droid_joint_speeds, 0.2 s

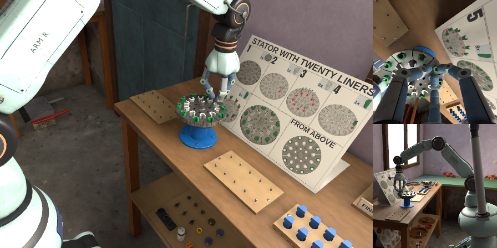R joints -1 28 80 -1 61 61, 548 11 129, 1 0 -100, 51 -86 1, 14, tips 0 -16 146, 13 7 146, -13 7 145. Torso joints 200. Base. Camera 16 -510 568, 50 62 -60, 81 -59 7

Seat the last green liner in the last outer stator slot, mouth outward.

[0.00, -0.03, -0.01, 0.00, 0.04, 0.00, 0.76, 0.000, -0.065, 0.000, 0.052, 0.031, 0.001, -0.061, 0.041, 0.002, 0.000, 0.000, 0.000, 0.00]
